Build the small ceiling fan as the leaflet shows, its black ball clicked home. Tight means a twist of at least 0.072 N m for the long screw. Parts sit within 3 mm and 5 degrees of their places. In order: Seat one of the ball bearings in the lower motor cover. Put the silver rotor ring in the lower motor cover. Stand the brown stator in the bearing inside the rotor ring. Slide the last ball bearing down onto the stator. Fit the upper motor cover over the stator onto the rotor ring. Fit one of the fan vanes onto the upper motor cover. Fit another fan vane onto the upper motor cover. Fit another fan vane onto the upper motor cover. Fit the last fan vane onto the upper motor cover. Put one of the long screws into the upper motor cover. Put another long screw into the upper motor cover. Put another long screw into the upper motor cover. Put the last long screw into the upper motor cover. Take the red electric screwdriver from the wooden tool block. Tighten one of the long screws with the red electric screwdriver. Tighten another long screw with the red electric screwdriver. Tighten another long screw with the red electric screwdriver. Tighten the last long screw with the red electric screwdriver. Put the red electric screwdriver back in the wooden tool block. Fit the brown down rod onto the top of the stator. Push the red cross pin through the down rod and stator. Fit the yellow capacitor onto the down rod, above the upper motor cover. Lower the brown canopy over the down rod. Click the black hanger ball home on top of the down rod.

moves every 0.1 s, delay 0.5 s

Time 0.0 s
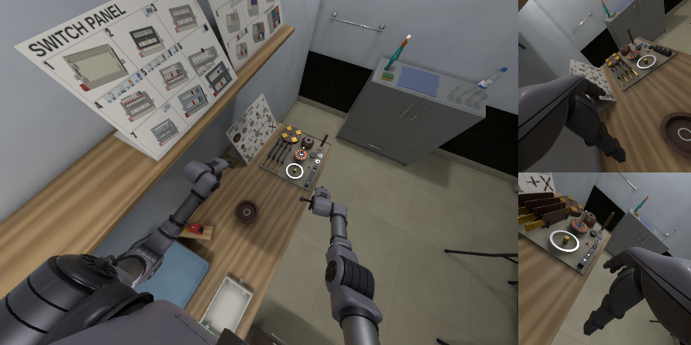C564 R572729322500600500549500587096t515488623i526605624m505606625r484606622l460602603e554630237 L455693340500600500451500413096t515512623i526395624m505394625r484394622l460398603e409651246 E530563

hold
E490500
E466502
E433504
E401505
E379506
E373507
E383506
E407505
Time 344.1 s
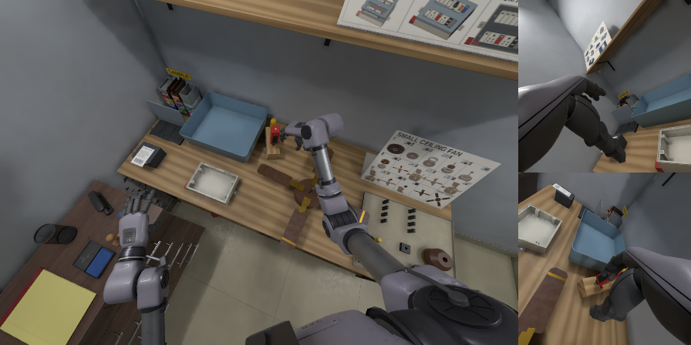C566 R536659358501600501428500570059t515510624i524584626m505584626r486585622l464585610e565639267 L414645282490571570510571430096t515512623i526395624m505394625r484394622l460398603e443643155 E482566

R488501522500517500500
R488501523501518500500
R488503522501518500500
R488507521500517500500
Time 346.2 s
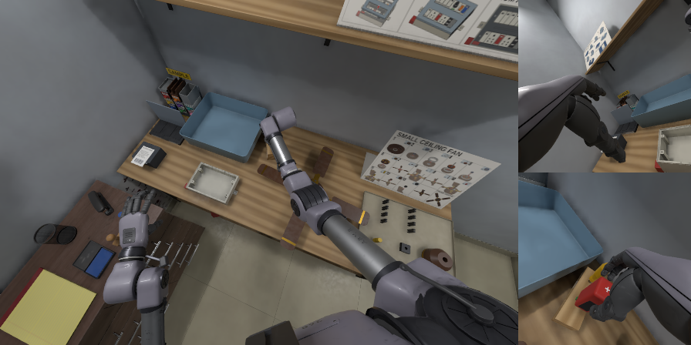C566 R522674385500600500496500600059t515510624i524584626m505584626r486585622l464585610e540624281 L414645282490571570510571430096t515512623i526395624m505394625r484394622l460398603e443643155 E482566

hold
Rt500502500i500499500m500498500r500498500l500499500
Rt500505500i500495500m500495500r500495500l501496500
Rt500509500i499492500m500491500r501492500l502492500
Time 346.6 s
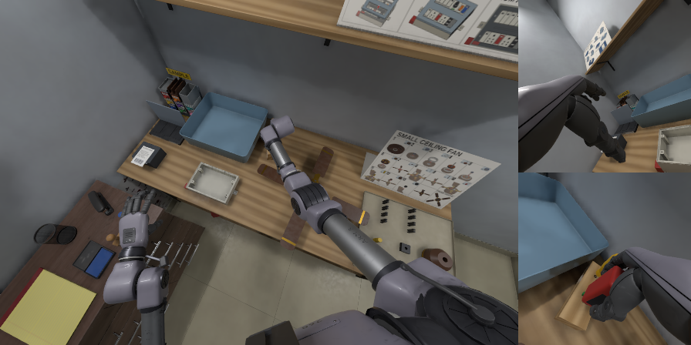C566 R522683385500600500496500600059t515510624i524584626m505584626r486585622l464585610e540623282 L414645282490571570510571430096t515512623i526395624m505394625r484394622l460398603e443643155 E482566

Rt500511500i499490500m500489500r501490500l502490500
Rt500511500i499489500m500489500r501489500l502490500
Rt500510500i499489500m500489500r501489500l502490500
Rt500504499i500496499m500497499r501494500l501494500
Rt502521494i499490497m500495497r500497499
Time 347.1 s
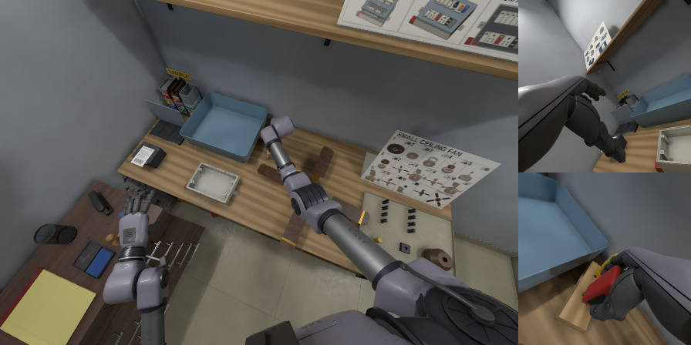C566 R522683385500600500496500600056t515511624i524583626m505582626r486583622l464583610e540624282 L414645282490571570510571430096t515512623i526395624m505394625r484394622l460398603e443643155 E482566

Rt504537487i499484495m500492496r500495499
Rt504541484i498481494m500490496
Rt504540484i498478493m500487496r500495499
Ri498477493m500486496r500494498l500498500
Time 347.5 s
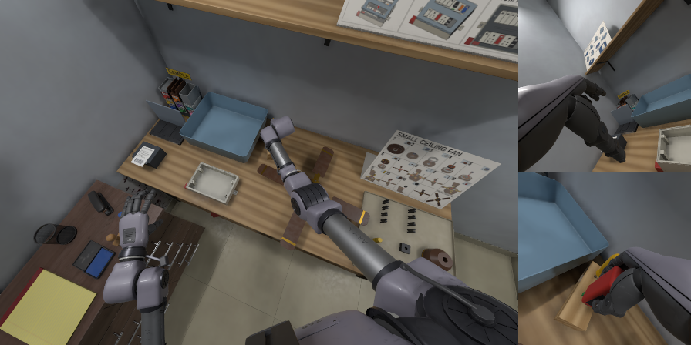C566 R522683385500600500496500600038t515519625i523572626m505572626r487570622l467571610e540624282 L414645282490571570510571430096t515512623i526395624m505394625r484394622l460398603e443643155 E482566

Rt504539485
hold
hold
R500489500
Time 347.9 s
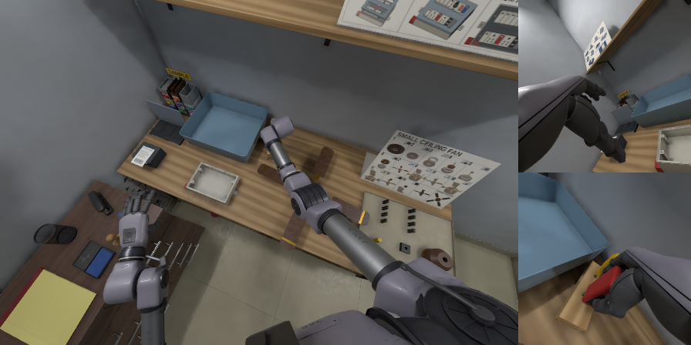C566 R522684385500600500496500600036t515522624i523572625m505573625r487570622l468568610e540624282 L414645282490571570510571430096t515512623i526395624m505394625r484394622l460398603e443643155 E482566

R500477500
R499467502
R500462501
R500459500500499500500
R501460499500498500500
R505471493499492500500
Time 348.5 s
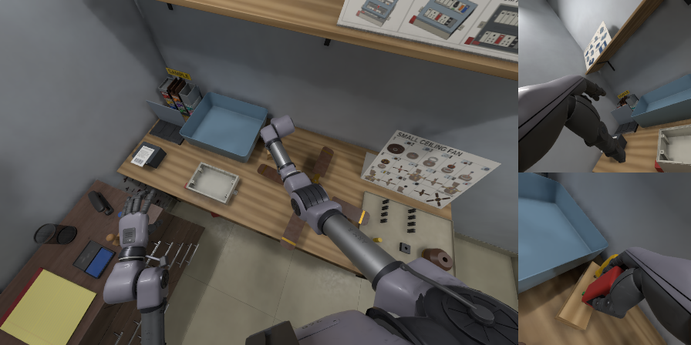C566 R522681385500600500496500600036t515522624i523572625m505572626r487570622l468566610e540624282 L414645282491571570510571430096t515512623i526395624m505394625r484394622l460398603e443643155 E482566

R509484487499486500500
R511492482499483500500
R511495482500483500500
R511495483500482500500
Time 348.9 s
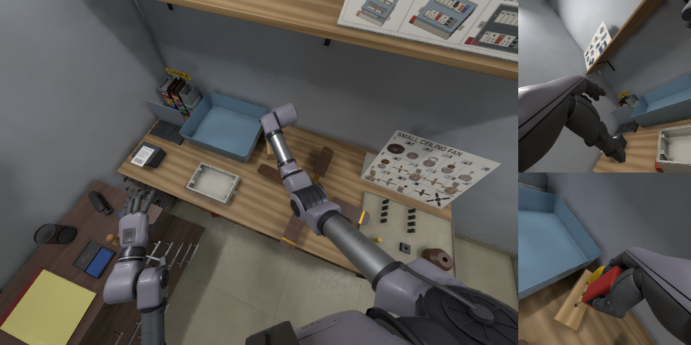C566 R522665384500600501495499600036t515522624i523572625m505572626r487570622l468566610e539624281 L414645282491571570510571430096t515512623i526395624m505394625r484394622l460398603e443643155 E482566

R511496483499482499500
R510496483499483499500
R510496482500483500500
R510496483500483501500
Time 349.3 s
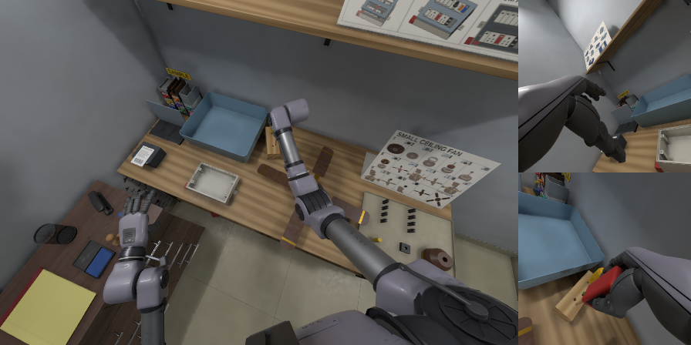C566 R525658378500600500475500597036t515522624i523572625m505572626r487570622l468566610e543628279 L414645282491571570510571430096t515512623i526395624m505394625r484394622l460398603e443643155 E482566

R511496484499484500500
R509496488499487500500
R505498492499491500500
R503499496
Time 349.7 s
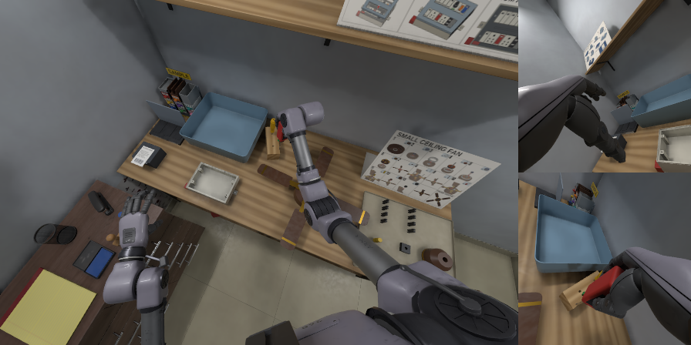C566 R529657371501600500451501587036t515522624i523572625m505572626r487570622l468566610e551633275 L414645282491571570510571430096t515512623i526395624m505394625r484394622l460398603e443643155 E482566

hold
hold
hold
hold
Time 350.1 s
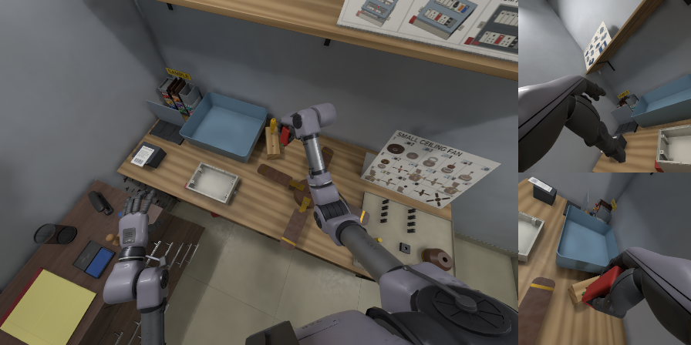C566 R533656364501600500434501575036t515522624i523572625m505572626r487570622l468566610e559635274 L414645282491571570510571430096t515512623i526395624m505394625r484394622l460398603e443643155 E482566

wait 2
R500498501
hold
R500499501
hold
B499500500
B490499500
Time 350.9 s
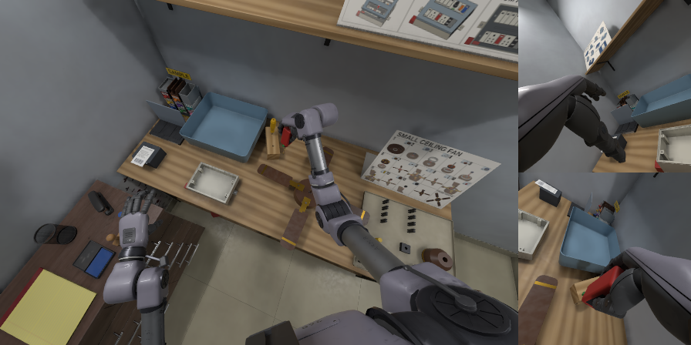C566 R534656364501600499432501573036t515522624i523572625m505572626r487570622l468566610e561635274 L414645282490571570510571430096t515512623i526395624m505394625r484394622l460398603e443643155 E482566

B476498501
B462496502
B455496502
B459496502
B472497501
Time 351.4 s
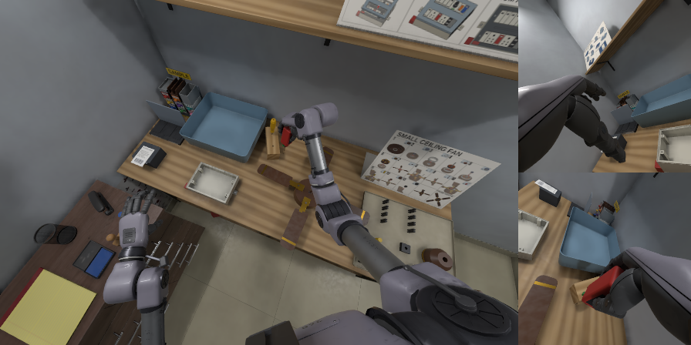C566 R534655364501600499432501574036t515522624i523572625m505572626r487570622l468566610e561635274 L414645282490571570510571430096t515512623i526395624m505394625r484394622l460398603e443643155 E482566

hold
hold
hold
hold
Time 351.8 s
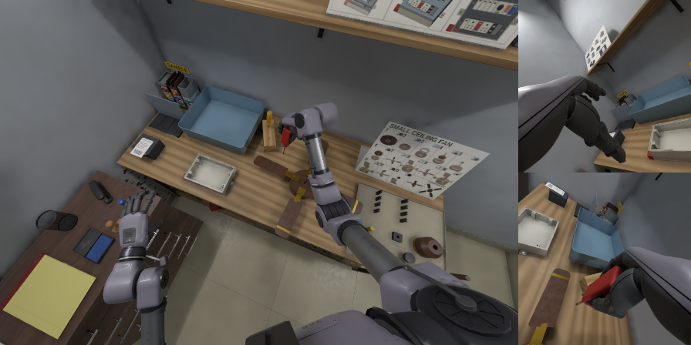C565 R530654366501600499432501574036t515522624i523572625m505572626r487570622l468566610e555633279 L409643285491571570509571430096t515512623i526395624m505394625r484394622l460398603e437641161 E482566

hold
hold
hold
hold
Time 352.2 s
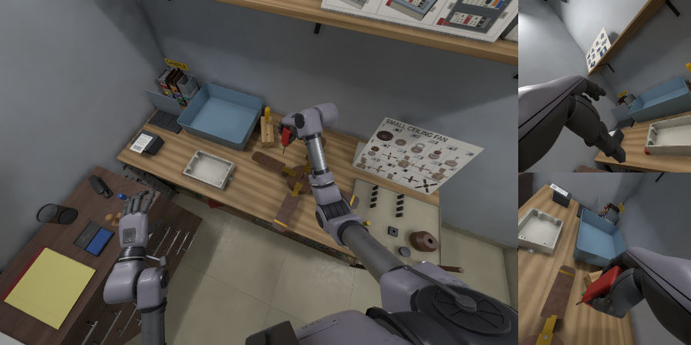C567 R531658360501600500432501573036t515522624i523572625m505572626r487570622l468566610e558638270 L411647278490571570510571430096t515512623i526395624m505394625r484394622l460398603e441645151 E482566

R502499496500496500500
R504499492500492500500
R508499488500489500500
R509499485500486500500
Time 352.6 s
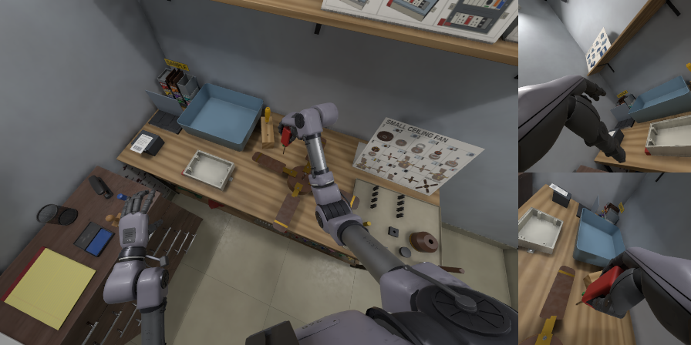C567 R529656362501600499432501574036t515522624i523572625m505572626r487570622l468566610e556636272 L409646280491571570510571430096t515512623i526395624m505394625r484394622l460398603e438644153 E482566

R510499483500484500500
R510499483499483500500
R510500483499483500500
R510499483500483500500
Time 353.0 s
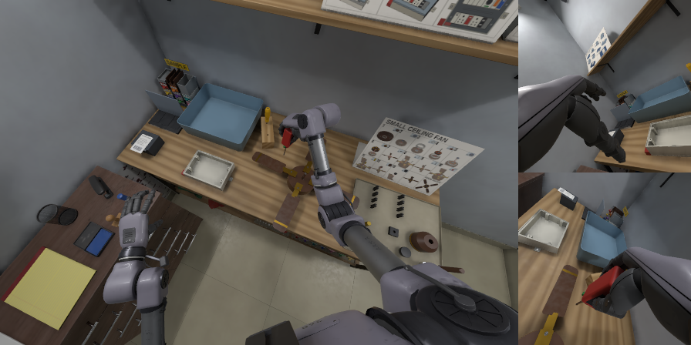C567 R530656359501600500427501568036t515522624i523572625m505572626r487570622l468566610e558637271 L409646280491571570510571430096t515512623i526395624m505394625r484394622l460398603e438644153 E482566

R510500482499483500500
R510502483499484500500
R510506484500484500500
R509511485500485500500
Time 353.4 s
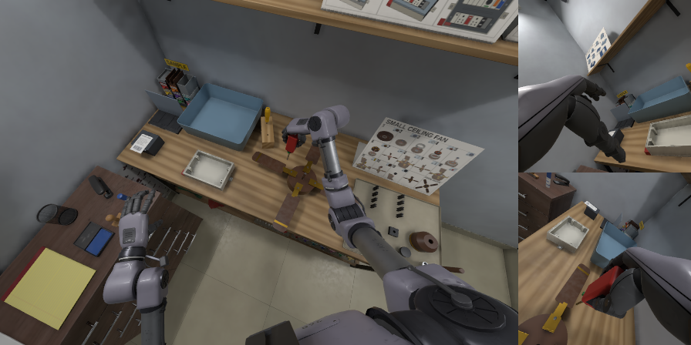C567 R535656352501600500413501549036t515522624i523572625m505572626r487570622l468566610e566637269 L409646280491571570510571430096t515512623i526395624m505394625r484394622l460398603e438644153 E482566

R506515489499490500500
R503515495499495500500
R501510498
hold
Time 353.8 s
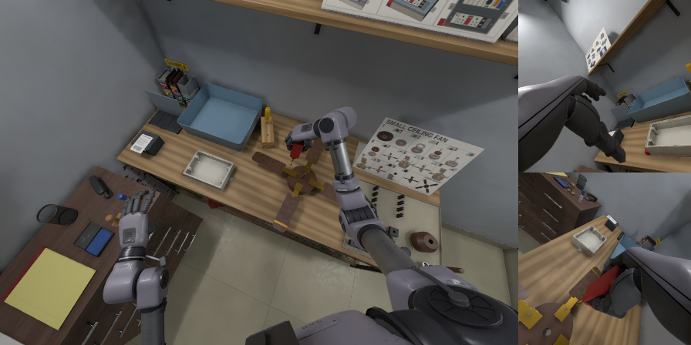C567 R539657345502600500403502526036t515522624i523572625m505572626r487570622l468566610e575637268 L409646280491571570510571430096t515512623i526395624m505394625r484394622l460398603e438644153 E482566

hold
hold
hold
hold
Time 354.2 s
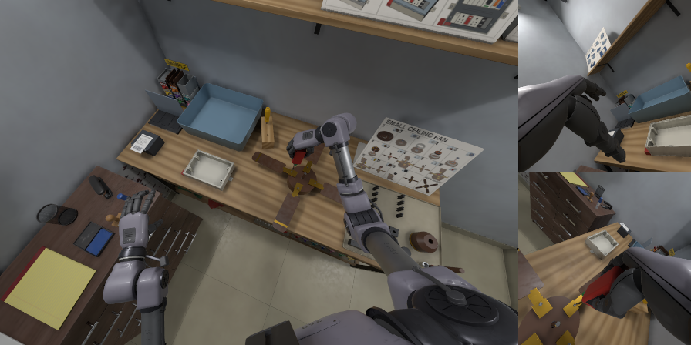C567 R541664341502600500401502513036t515522624i523572625m505572626r487570622l468566610e578638265 L409646280491571570510571430096t515512623i526395624m505394625r484394622l460398603e438644153 E482566

R499502501
R499505501501500500500t503539485
R500507500
R501508500
R500508501
R500507500
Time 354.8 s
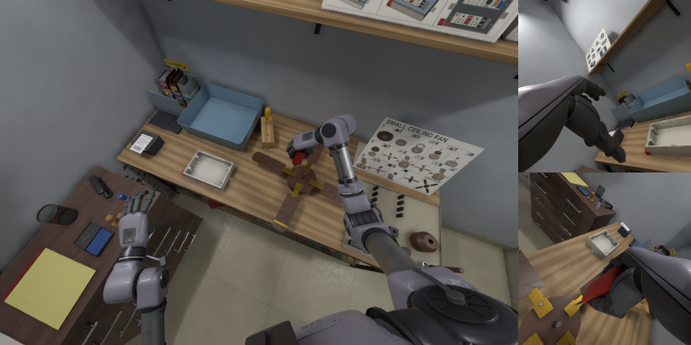C567 R541664340502600500401502513036t515522624i523572625m505572626r487570622l468566610e578638265 L409646280491571570510571430096t515512623i526395624m505394625r484394622l460398603e438644153 E482566

R501510498
R501511497
hold
R500511496
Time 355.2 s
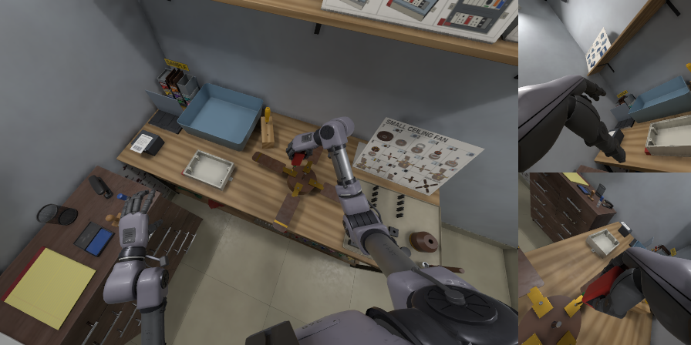C567 R541667341502600501401502513036t515522624i523572625m505572626r487570622l468566610e578639264 L409646280491571570510571430096t515512623i526395624m505394625r484394622l460398603e438644153 E482566

hold
hold
hold
R501512496
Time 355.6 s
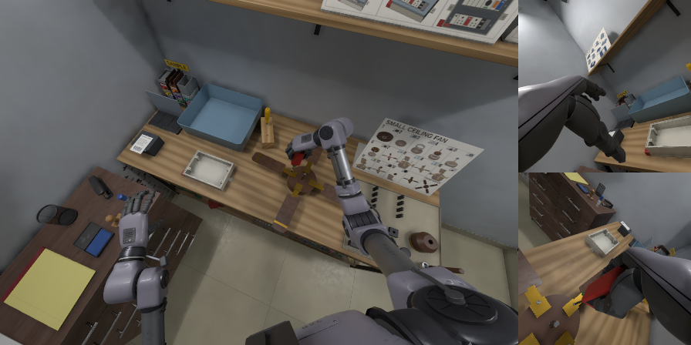C566 R543668344502600502401501512036t514521624i523572625m505572625r487570622l468566610e580639267 L411646283490571570510571430096t515512623i526395624m505394625r484394622l460398603e441644156 E482566

R501513496
R501514496
hold
R500514495
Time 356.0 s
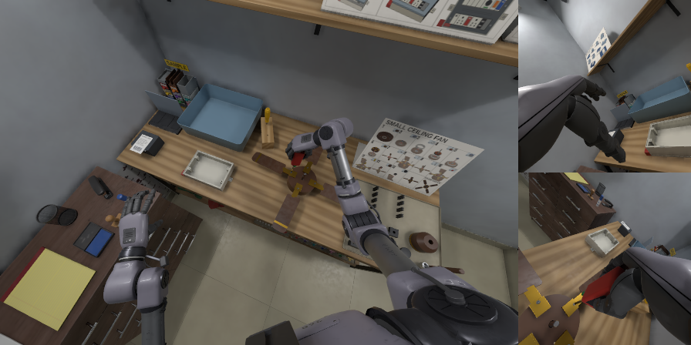C566 R543668344502600502401501512036t514521624i523571625m505572625r487570622l468566610e579639267 L411646282490571570510571430096t515512623i526395624m505394625r484394622l460398603e441644156 E482566

hold
hold
hold
R501514495
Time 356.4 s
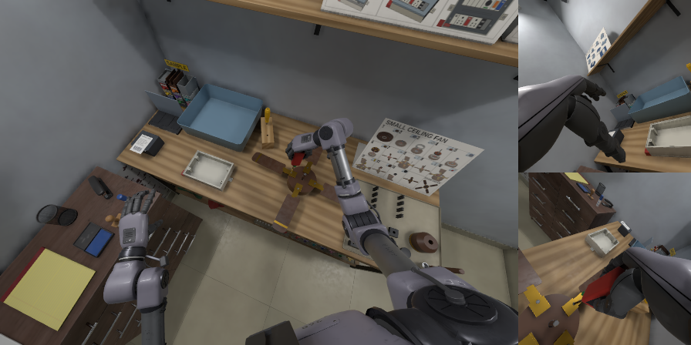C566 R543668345502600502401501512036t513521624i523571625m505572625r487570622l468566610e579639267 L411646283490571570510571430096t515512623i526395624m505394625r484394622l460398603e441644156 E482566

hold
hold
R500514494
R500514495
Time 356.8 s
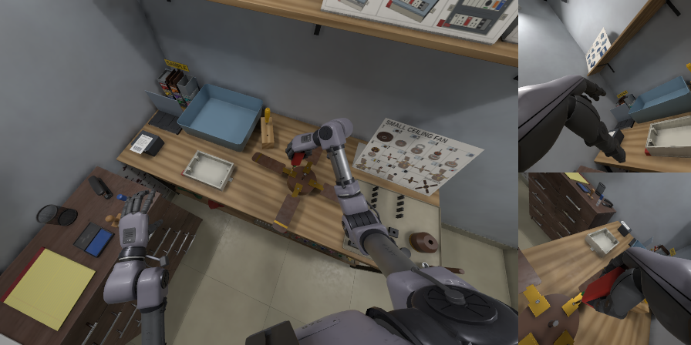C566 R543668345502600502401501512036t513521624i523571625m505572625r487570622l468566610e579639267 L411646283490571570510571430096t515512623i526395624m505394625r484394622l460398603e441644156 E482566

hold
hold
R501515494
R501515494
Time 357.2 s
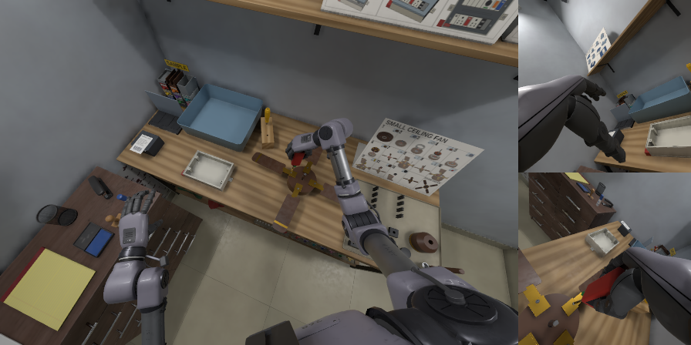C566 R543668345502600502401501512036t513521624i523571625m505572625r487570622l468566610e579639267 L411646283490571570510571430096t515512623i526395624m505394625r484394622l460398603e441644156 E482566

hold
Rt508541485m500487496r500494499
R499514496
R500514496499501499500
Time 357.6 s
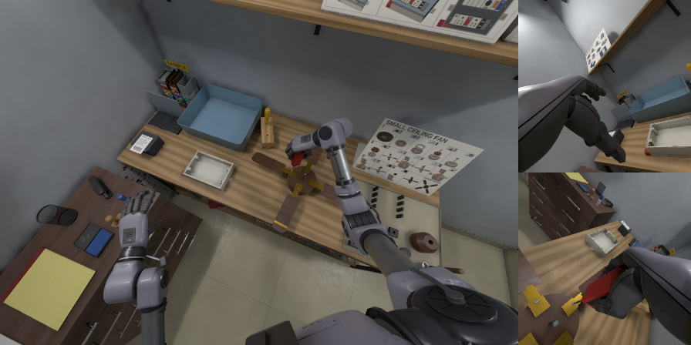C566 R543669345502600502401501512036t513521624i523571625m505572625r487570622l468566610e579639267 L411646283490571570510571430096t515512623i526395624m505394625r484394622l460398603e441644156 E482566

hold
R501512494498500499500
R501510495498498500500
R500508495498497500500
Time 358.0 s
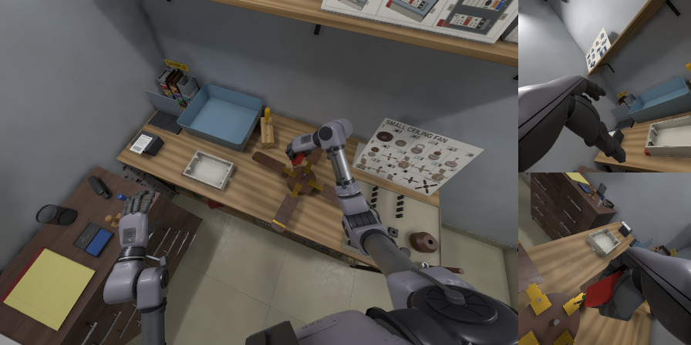C567 R543671340501600502401501511035t502519623i522565623m505571624r487572622l468566610e580641262 L412647278490571570510571430096t515512623i526395624m505394625r484394622l460398603e441645151 E482566

R500506496498497499500
R500503496
R501499497499500500500
R501494498
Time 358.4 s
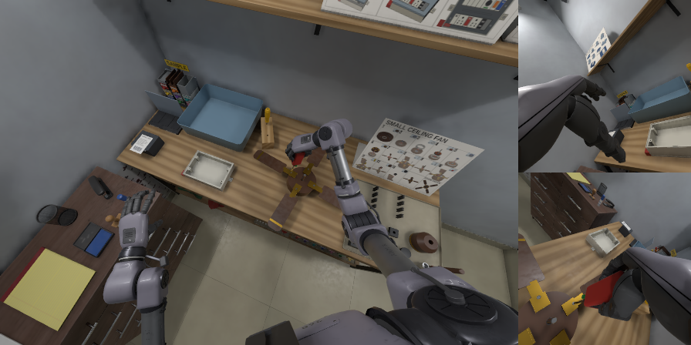C566 R543669345502600502401502510035t503519623i522565624m505571624r487572622l468566610e579639267 L411646283490571570510571430096t515512623i526395624m505394625r484394622l460398603e441644156 E482566

R500490500
R500489501t511541485
hold
hold
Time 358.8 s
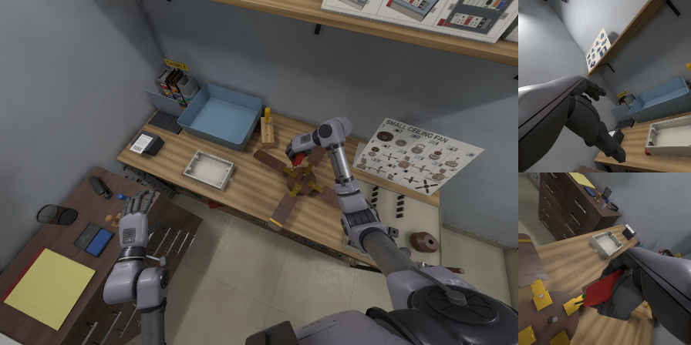C567 R541669341502600501400502506035t505519623i522566624m505571625r487571622l468566610e576639265 L409646280491571570510571430096t515512623i526395624m505394625r484394622l460398603e438644153 E482566

Ri498479493m500486496
Rt507540486
hold
hold
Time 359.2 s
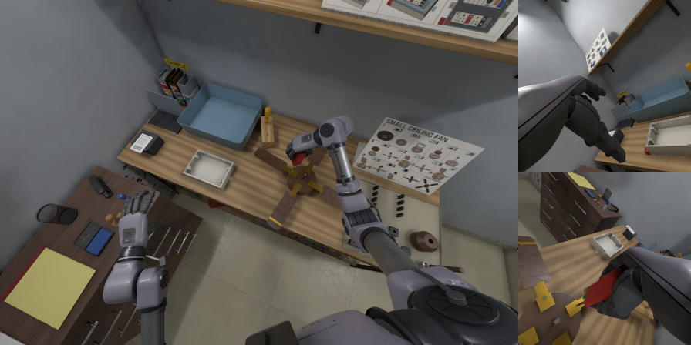C567 R541667340502600500400502506036t507519624i522568625m505572625r487572622l468566610e577638266 L409645280491571570510571430096t515512623i526395624m505394625r484394622l460398603e438644154 E482566

R500501500
hold
Rt506540485m500486495
hold
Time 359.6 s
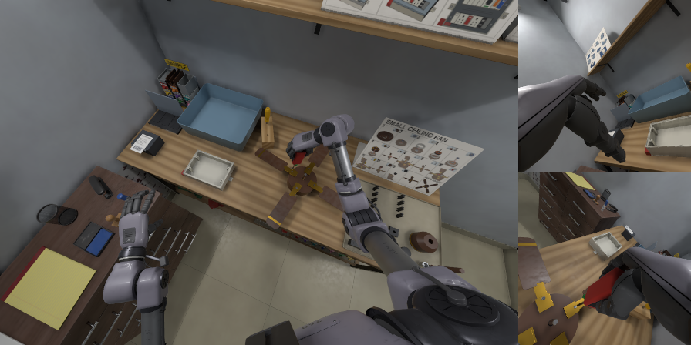C567 R541666341502600501400502507036t508520624i522569625m505572626r487571622l468566610e577638266 L409646280491571570510571430096t515512623i526395624m505394625r484394622l460398603e438644153 E482566

hold
R501495494
R502491487
R506493475500502500500
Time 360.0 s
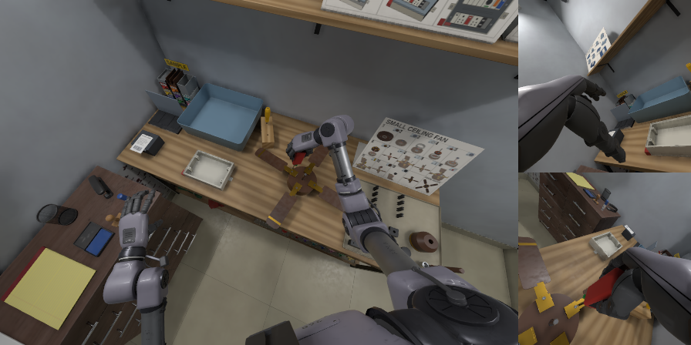C567 R541666341502600501400502507036t507520624i522569625m505572626r487571622l468566610e577638266 L409646280491571570510571430096t515512623i526395624m505394625r484394622l460398603e438644153 E482566

R508498466500503501500
R508501461500503501500t508539487
R507501464
R505500472500502500500
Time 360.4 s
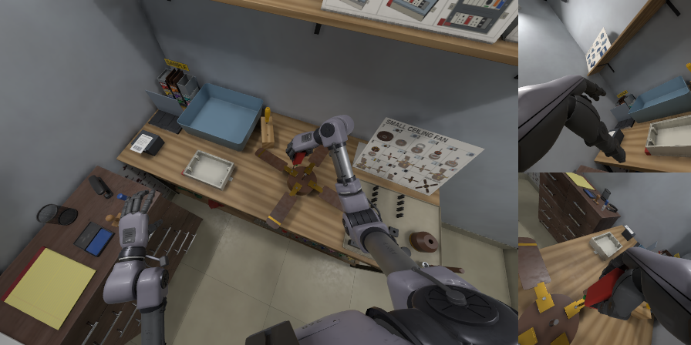C567 R541666340502600501400502507035t505520623i522568625m505572626r487572622l468566610e578638265 L409646280491571570510571430096t515512623i526395624m505394625r484394622l460398603e438644153 E482566

R504500480
R502500490499501501500
R501500497
R500499501500500500500
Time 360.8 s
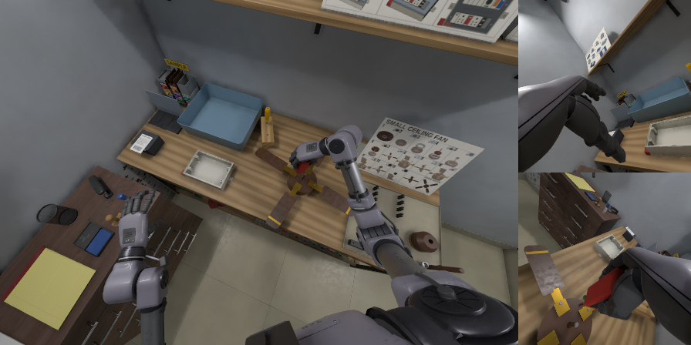C567 R544664326501600501401501510035t505520623i522568625m505572626r487572622l468566610e589641253 L409646280491571570510571430096t515512623i526395624m505394625r484394622l460398603e438644153 E482566

hold
hold
hold
hold
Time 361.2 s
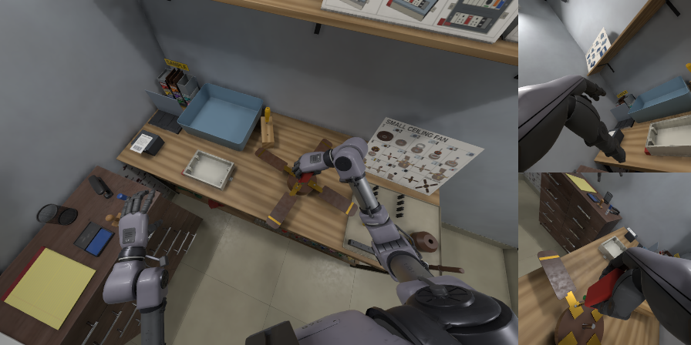C567 R545665317501600501401501512035t504520623i522568625m505572625r487572622l468566610e597640245 L409646280491571570510571430096t515512623i526395624m505394625r484394622l460398603e438644153 E482566

hold
R500498501
hold
hold
hold
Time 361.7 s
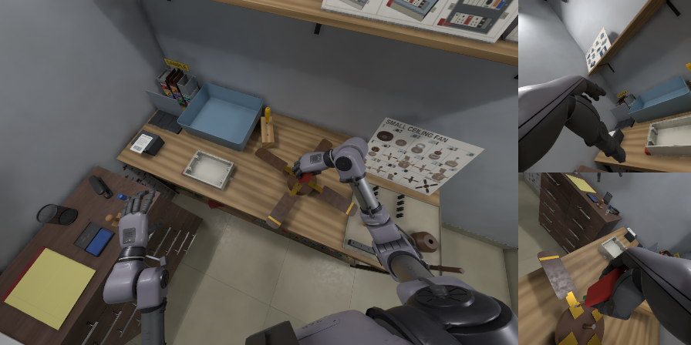C567 R545665317501600501401501512035t504520623i522568625m505572625r487572622l468566610e597640245 L409646280491571570510571430096t515512623i526395624m505394625r484394622l460398603e438644153 E482566

R500501500
R500505499
R500508499t507539486
R500508499
R500507500
R501507500
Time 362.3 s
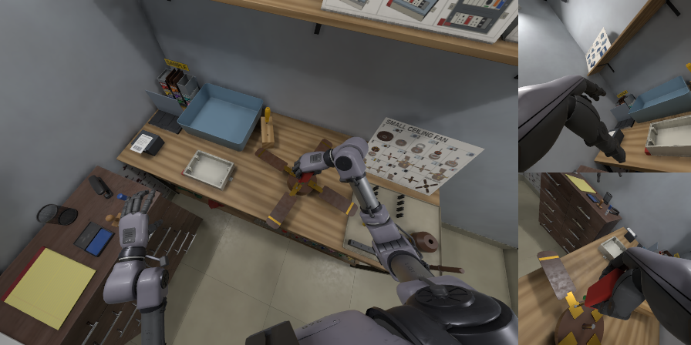C567 R545664317501600501401501512035t504520623i522568625m505572625r487572622l468566610e597640246 L409646280491571570510571430096t515512623i526395624m505394625r484394622l460398603e438644153 E482566

R501509499
R501511498t511540487i499482493
hold
Rt518542486i499484495m500488497r501493498
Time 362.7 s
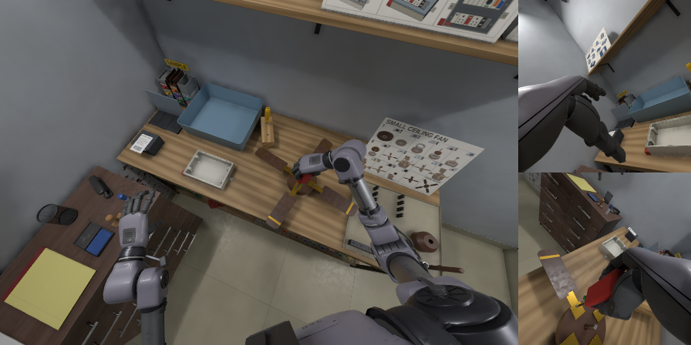C567 R545667317501600501401501512035t503520623i522567625m505572625r487573622l468566610e596641244 L409646280491571570510571430096t515512623i526395624m505394625r484394622l460398603e438644153 E482566

hold
hold
R501511497
R501512497
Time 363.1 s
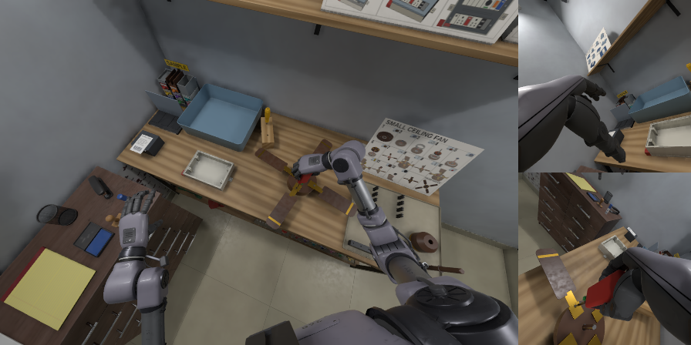C566 R547668321500600502401500512034t500519622i522565624m505571625r487573622l468566610e598641247 L411646282490571570510571430096t515512623i526395624m505394625r484394622l460398603e441644156 E482566

R501512497
hold
R501512497
hold
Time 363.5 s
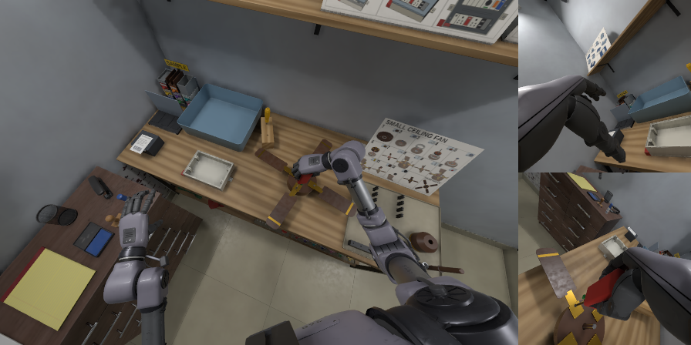C566 R547668320501600502401501511035t507519623i522568625m505572625r487571622l468566610e598641247 L411646282490571570510571430096t515512623i526395624m505394625r484394622l460398603e441644156 E482566

R501512496
hold
R501513496
hold
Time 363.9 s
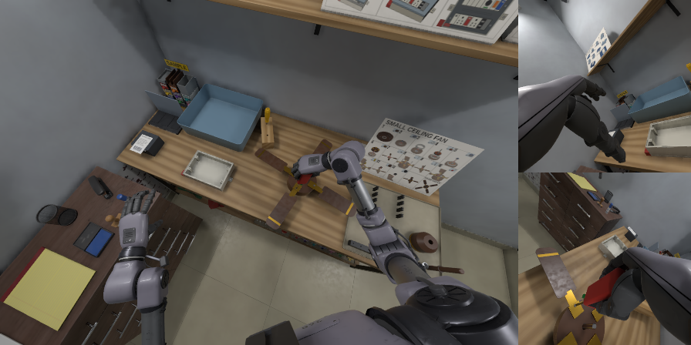C566 R547668321501600502401501511035t508520623i522568625m505572625r487571621l468566610e598642247 L411646283490571570510571430096t515512623i526395624m505394625r484394622l460398603e441644156 E482566

hold
hold
hold
hold
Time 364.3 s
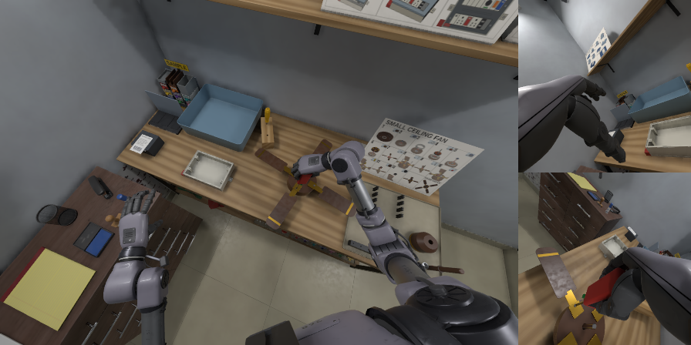C566 R547669321501600502401501511035t508520623i522568625m505572625r487571621l468566610e597642247 L411646282490571570510571430096t515512623i526395624m505394625r484394622l460398603e441644156 E482566

hold
R501513496
hold
hold
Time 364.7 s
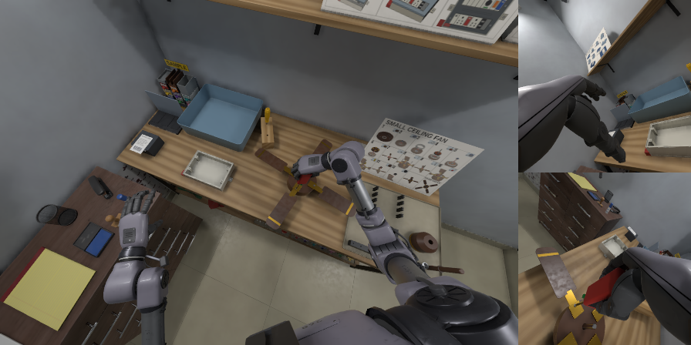C566 R547669321501600502401501511035t508520623i522568625m505572625r487571621l468566610e597642247 L411646283490571570510571430096t515512623i526395624m505394625r484394622l460398603e441644156 E482566

hold
R501512497
Rr500495499
R501512498
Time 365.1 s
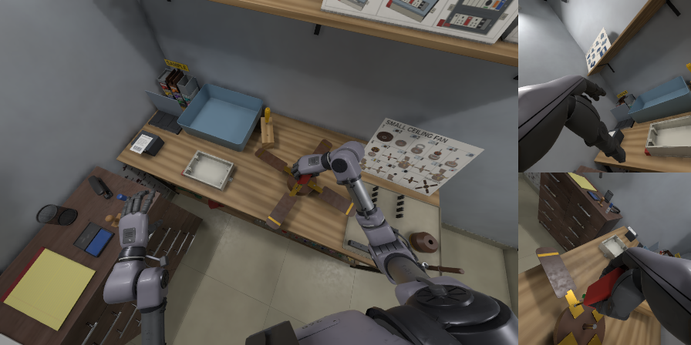C567 R545669318501600502401501512035t508520623i522568625m505572625r487571621l468566610e595642243 L409646280491571570510571430096t515512623i526395624m505394625r484394622l460398603e438644153 E482566

R501511498499499500500
R502508497498494500500
R502506497498491500500
R502504497499490500500
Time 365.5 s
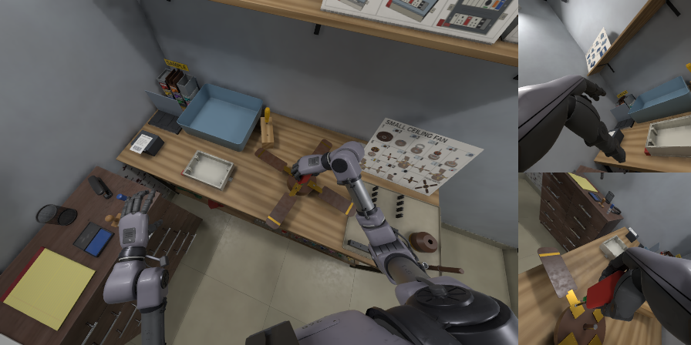C567 R547671315501600502401500510034t498519622i522564624m505572625r487572622l468566610e598643242 L412647278490571570510571430096t515512623i526395624m505394625r484394622l460398603e441645151 E482566

R501501497499492500500
R500497498t513541486i499482494
R499493499
R499488500
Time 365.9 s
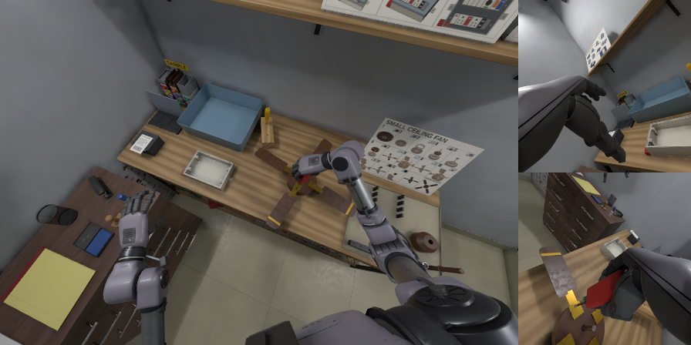C567 R545669318500600502400500505034t500520622i522565624m505572625r487573622l468566610e595641245 L409646280491571570510571430096t515512623i526395624m505394625r484394622l460398603e438644153 E482566

R499488502t510540486i498480492m500485495
Rt513540485i498481493m500486495r500494499
R501499500
hold
